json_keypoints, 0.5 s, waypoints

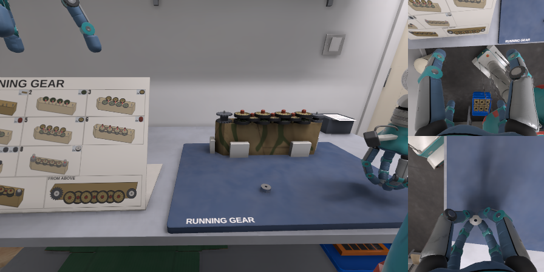R 100 -556 858, 0 0 -100, 24 -97 0, 16, tips 0 -15 122, 14 0 123, 0 14 123, -15 0 123. L 415 -52 1112, 0 0 -100, 0 -100 0, 126, tips 0 73 123, 73 0 123, 0 -73 123, -73 0 123. Base. Head -43 21. Camera 144 -63 1079, 68 -64 -36, -68 -73 0
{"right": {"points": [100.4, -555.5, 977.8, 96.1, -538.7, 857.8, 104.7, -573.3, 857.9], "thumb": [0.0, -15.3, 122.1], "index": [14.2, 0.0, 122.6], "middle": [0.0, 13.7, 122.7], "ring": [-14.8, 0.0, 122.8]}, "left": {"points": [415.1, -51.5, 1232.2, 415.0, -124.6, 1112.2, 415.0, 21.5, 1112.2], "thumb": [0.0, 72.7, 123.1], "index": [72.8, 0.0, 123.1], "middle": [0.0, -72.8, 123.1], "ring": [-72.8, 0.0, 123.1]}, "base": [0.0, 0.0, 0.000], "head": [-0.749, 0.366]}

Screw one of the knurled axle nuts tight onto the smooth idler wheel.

{"right": {"points": [240.3, -653.5, 1080.3, 238.0, -642.7, 960.3, 243.4, -662.6, 960.2], "thumb": [0.0, -7.1, 118.0], "index": [0.3, 0.0, 115.5], "middle": [0.0, 0.2, 115.3], "ring": [-0.8, 0.0, 115.4]}, "left": {"points": [415.3, -51.7, 1232.1, 415.2, -124.7, 1112.1, 415.2, 21.4, 1112.1]}, "base": [-0.1, -0.1, 0.000]}
